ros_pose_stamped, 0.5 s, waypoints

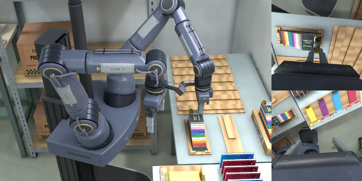R 358 -226 313, 0 0 -100, 0 -100 0, 110. L 452 141 77, 0 0 -100, -33 94 0, 17. Base. Camera 651 -1148 1170, -29 74 -61, 94 34 -4
right_pose: {position: {x: 0.3581, y: -0.2260, z: 0.3133}, orientation: {x: 1.000, y: 0.000, z: -0.001, w: 0.000}}
right_gripper: {position: 0.1100}
left_pose: {position: {x: 0.4517, y: 0.1413, z: 0.0766}, orientation: {x: -0.170, y: 0.986, z: 0.000, w: 0.002}}
left_gripper: {position: 0.0167}
base: {forward: 0.0000, left: 0.0000, turn_left: 0.000}

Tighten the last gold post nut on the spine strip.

right_pose: {position: {x: 0.3581, y: -0.2261, z: 0.3133}, orientation: {x: 1.000, y: 0.000, z: -0.001, w: 0.000}}
left_pose: {position: {x: 0.4515, y: 0.1409, z: 0.0771}, orientation: {x: 0.126, y: 0.992, z: -0.003, w: 0.003}}
left_gripper: {position: 0.0088}
